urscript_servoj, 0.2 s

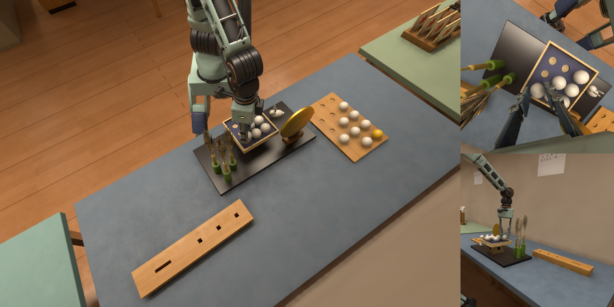R joints 20 9 44 121 -8 53 -50, 376 133 136, -1 0 -100, -98 20 1, 35. Torso joints 277. Base. Camera 793 139 772, -47 -8 -88, -2 100 -8
servoj([0.3453, 0.1597, 0.7691, 2.1188, -0.1399, 0.9193, -0.8642])
rq_move(191)
set_torso([0.277])
set_base([0.000, 0.000, 0.0000])

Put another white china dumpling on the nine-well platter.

servoj([0.3383, 0.1724, 0.7646, 2.1266, -0.1520, 0.9027, -0.8489])
rq_move(200)
